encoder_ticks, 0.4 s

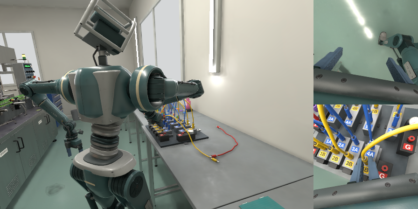R joints 83 18 -112 122 37 -97 126, 407 -67 947, 63 -17 -76, -26 -97 0, 12. L joints 72 105 -145 127 -149 36 -129, 88 404 791, 0 -2 -100, 0 -100 2, 110. Torso joints 469. Base. Camera -528 -558 1332, 85 47 -22, 47 -88 -6
2989,2255,768,3433,2472,947,3480,12,2873,3242,393,3498,355,2458,584,110,469,0,0,2048

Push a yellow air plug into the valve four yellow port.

2978,2251,760,3421,2462,951,3482,0,2873,3242,394,3499,356,2459,583,110,469,0,0,2048
